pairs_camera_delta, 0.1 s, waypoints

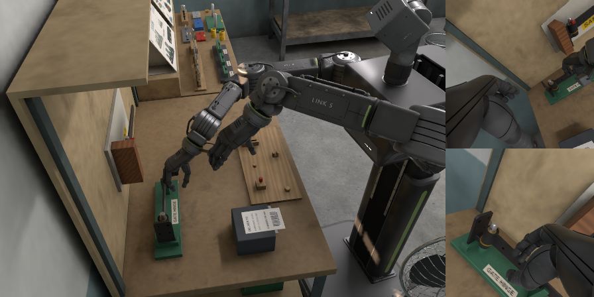R -132 111 1086, 2 87 49, -94 17 -28, 19, tips 13 23 104, 20 55 106, 5 55 105, -8 34 55, -18 33 50. L 25 18 864, 5 74 67, 96 -22 18, 81, tips 13 10 103, 18 -89 104, 3 -90 105, -11 -90 102, -24 -88 86. Base. Camera 941, -4 -74 -67

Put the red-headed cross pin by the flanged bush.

R: position x=+69 y=-16 z=+23 rotation rx=+2.6 ry=-12.0 rz=-9.7 grip=+1 thumb thumb_x=+0 thumb_y=+0 thumb_z=+0 ring ring_x=+0 ring_y=+0 ring_z=+0 little little_x=+0 little_y=-1 little_z=+0 | L: position x=+0 y=+0 z=+0 rotation rx=+0.0 ry=-0.1 rz=+0.0 | base forward=+0 left=+0 turn_left=-0.1
